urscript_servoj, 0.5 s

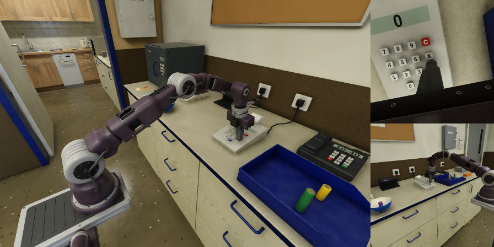R joints -4 63 -4 46 4 58 1, 720 -23 50, 23 0 -97, 0 -100 0, 0. Camera 160 -386 509, 48 71 -53, 83 -56 0
servoj([-0.0696, 1.0952, -0.0758, 0.8006, 0.0630, 1.0155, 0.0148])
rq_move(255)

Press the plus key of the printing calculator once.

servoj([-0.0693, 1.1011, -0.0747, 0.7975, 0.0622, 1.0110, 0.0155])
